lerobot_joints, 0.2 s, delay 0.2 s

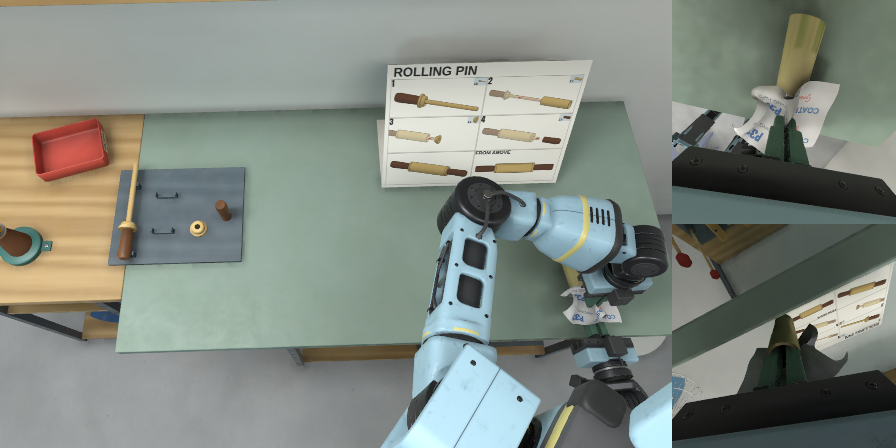R joints 18 6 -44 97 3 -16 17, 439 92 41, 71 68 -18, -64 73 22, 7. L joints 89 30 -92 94 86 -77 -73, 445 98 73, -13 -14 -98, 69 -73 1, 4. Torso joints 490. Base. Camera -76 362 1097, 29 23 -93, 63 -78 0
{"right_j1.pos": 17.6, "right_j2.pos": 5.5, "right_j3.pos": -44.1, "right_j4.pos": 96.6, "right_j5.pos": 2.8, "right_j6.pos": -15.9, "right_j7.pos": 16.5, "right_grip.pos": 6, "left_j1.pos": 88.5, "left_j2.pos": 29.6, "left_j3.pos": -91.9, "left_j4.pos": 93.7, "left_j5.pos": 86.0, "left_j6.pos": -77.5, "left_j7.pos": -73.2, "left_grip.pos": 3, "t1.pos": 490.2, "forward.pos": 0.0, "left.pos": 0.0, "turn_left.pos": 0.0}

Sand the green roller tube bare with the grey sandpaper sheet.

{"right_j1.pos": 18.1, "right_j2.pos": 5.5, "right_j3.pos": -44.5, "right_j4.pos": 96.6, "right_j5.pos": 1.2, "right_j6.pos": -16.4, "right_j7.pos": 15.1, "right_grip.pos": 20, "left_j1.pos": 87.1, "left_j2.pos": 30.3, "left_j3.pos": -90.1, "left_j4.pos": 78.0, "left_j5.pos": 88.8, "left_j6.pos": -77.9, "left_j7.pos": -90.0, "left_grip.pos": 6, "t1.pos": 490.1, "forward.pos": 0.0, "left.pos": 0.1, "turn_left.pos": 0.0}
